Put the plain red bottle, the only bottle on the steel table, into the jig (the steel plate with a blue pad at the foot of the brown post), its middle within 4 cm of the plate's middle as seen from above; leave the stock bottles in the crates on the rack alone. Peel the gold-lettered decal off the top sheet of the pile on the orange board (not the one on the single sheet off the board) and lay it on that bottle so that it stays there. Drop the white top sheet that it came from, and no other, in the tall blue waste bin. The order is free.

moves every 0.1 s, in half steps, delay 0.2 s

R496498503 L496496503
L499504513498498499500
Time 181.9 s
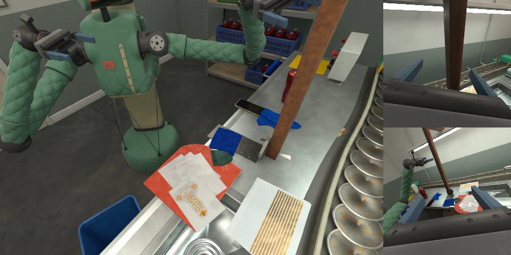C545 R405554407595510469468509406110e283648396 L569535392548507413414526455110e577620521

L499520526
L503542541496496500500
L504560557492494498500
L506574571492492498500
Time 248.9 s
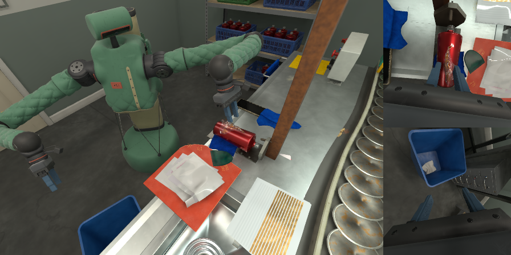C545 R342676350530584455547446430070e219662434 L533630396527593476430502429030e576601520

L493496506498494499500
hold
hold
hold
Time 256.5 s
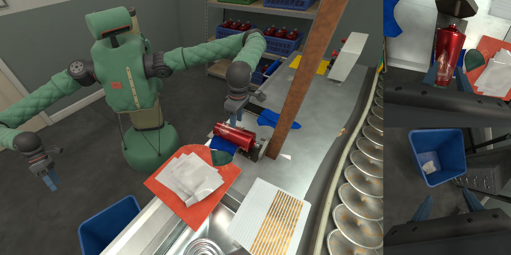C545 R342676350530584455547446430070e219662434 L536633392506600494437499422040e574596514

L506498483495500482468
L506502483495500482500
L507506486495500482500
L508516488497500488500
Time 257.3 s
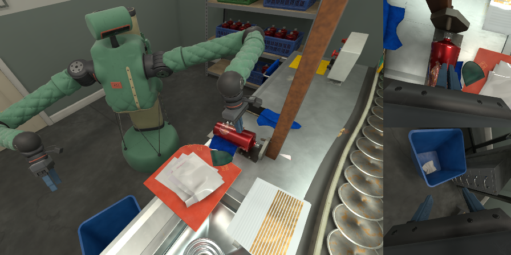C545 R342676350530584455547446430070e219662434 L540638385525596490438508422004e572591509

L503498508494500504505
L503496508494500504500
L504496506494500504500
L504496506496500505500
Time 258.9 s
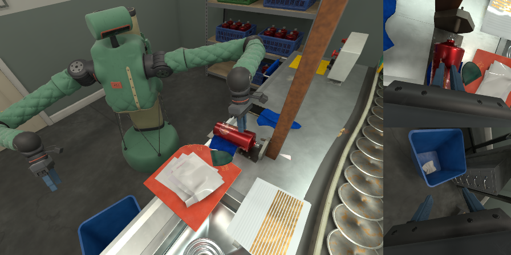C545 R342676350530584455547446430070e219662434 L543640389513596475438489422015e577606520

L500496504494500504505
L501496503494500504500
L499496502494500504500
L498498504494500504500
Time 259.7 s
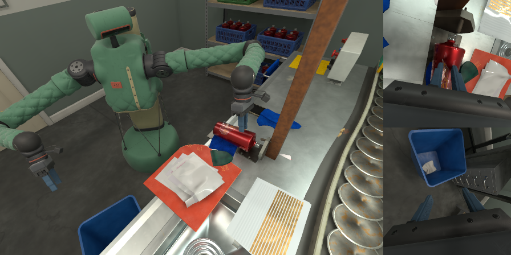C545 R342676350530584455547446430070e219662434 L544641389507594468439479423020e578613525

L500498504494500504505
hold
L500496504496500503500
L498498504494500504500
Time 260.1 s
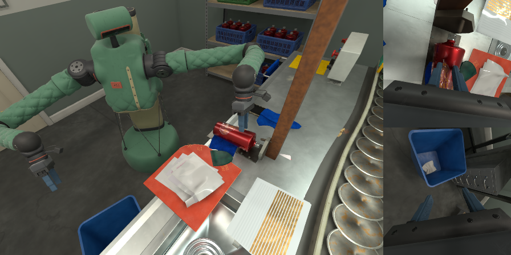C545 R342676350530584455547446430070e219662434 L544641390504593464440474424025e578617527

L499500502494500504500
L499502502496500503500
L497504501
hold
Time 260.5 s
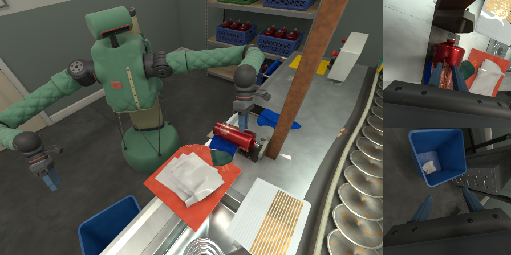C545 R342676350530584455547446430070e219662434 L544641390502592461441469425025e579621529

hold
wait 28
L500490504
L503476508501500498508
L497468512503500495500
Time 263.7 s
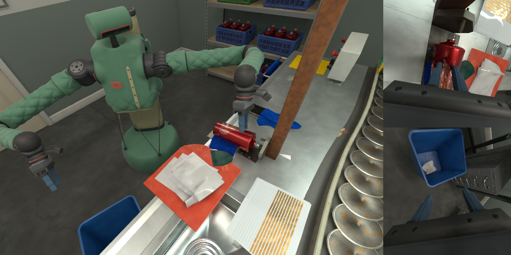C545 R342676350530584455547446430070e219662434 L544641390502592460441469426025e579621529

L487464514507500490519
L481470513509500485500
L477474511510498483511
L474478512511498481500e495454469
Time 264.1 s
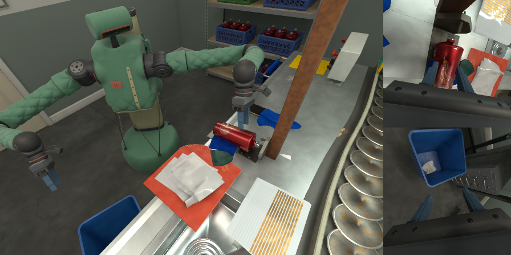C545 R342676350530584455547446430070e219662434 L544636392505593463440473425044e578619528

L474478512511498481510e493452468
L473480511511500481500
L474476512510500483505
L479480512509498486500
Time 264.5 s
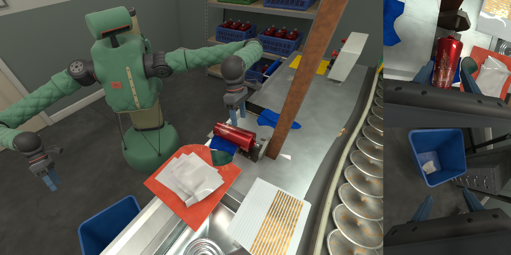C545 R342676350530584455547446430070e219662434 L539632394518594470438487423065e577610523

L485486508507498490500
L491492505
L495494502501500498500
hold
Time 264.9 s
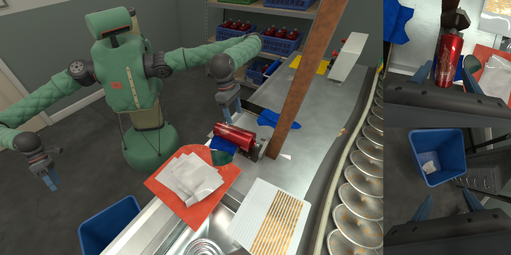C545 R342676350530584455547446430070e219662434 L535628396529593476438499422070e576602520

hold
L492482503500502500505
L482464505499504497515
L472442507497504496500
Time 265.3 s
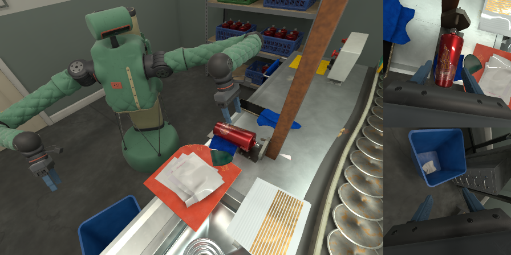C545 R342676350530584455547446430070e219662434 L534628396529593477438500422070e576601519

L465428508497506496512
L459414507499506497500
L456410508499508497509e483446479
L460418510497508496500
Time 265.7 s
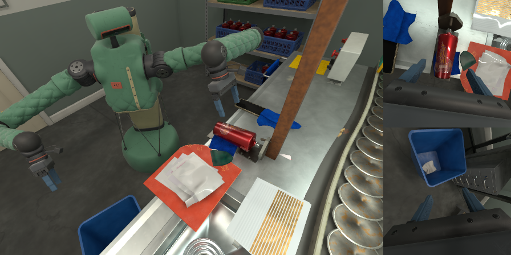C545 R342676350530584455547446430070e219662434 L528615397530592474435500424097e574595518

L465428508496506498504
L475442506498504499500
L482462505
L489480504
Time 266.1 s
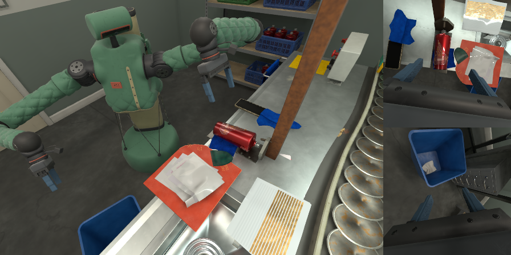C545 R342676350530584455547446430070e219662434 L521599399530591471431500428110e571585516

L496492503
hold
hold
hold
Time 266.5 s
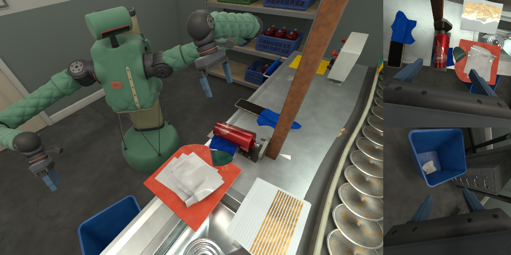C545 R342676350530584455547446430070e219662434 L519595399530591471431500428110e570581516

hold
hold
L496498503
hold
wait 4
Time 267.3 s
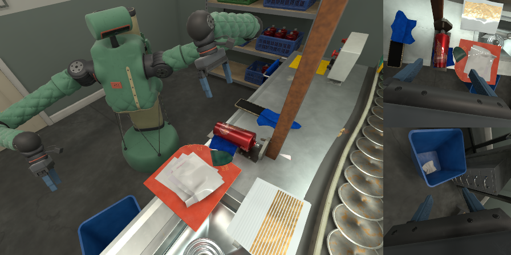C545 R342676350530584455547446430070e219662434 L519596399530591471431500428110e570581516

hold
hold
hold
hold
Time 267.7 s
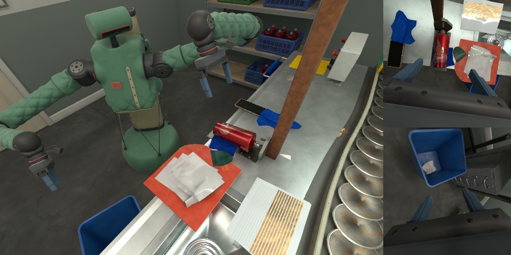C545 R342676350530584455547446430070e219662434 L519596399530591471431500428110e570581516

hold
hold
hold
hold
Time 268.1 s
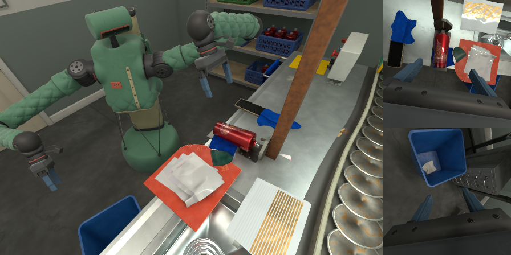C545 R342676350530584455547446430070e219662434 L519596399530591471431500428110e570581516

done
